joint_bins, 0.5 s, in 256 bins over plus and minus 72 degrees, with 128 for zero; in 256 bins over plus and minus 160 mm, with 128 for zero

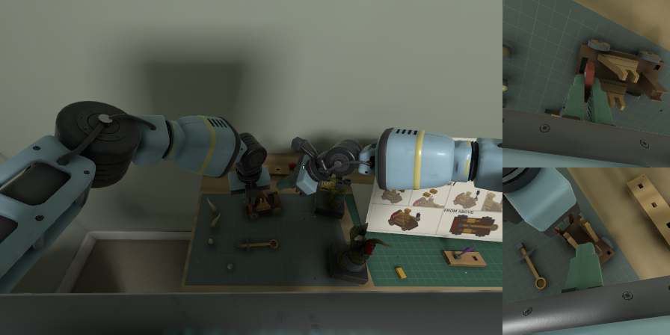R joints 91 38 -111 93 -80 27 -24, 499 -92 126, 22 60 -77, 94 -35 0, 0. L joints 95 -1 -125 63 106 -58 70, 488 2 64, -1 -1 -100, 18 -98 1, 7. Torso joints 519. Base. Camera 89 -1 643, 68 0 -73, -1 -100 0

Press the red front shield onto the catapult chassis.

121 122 132 117 134 129 117 3 128 128 128 128 128 128 128 1 128 128 128 128
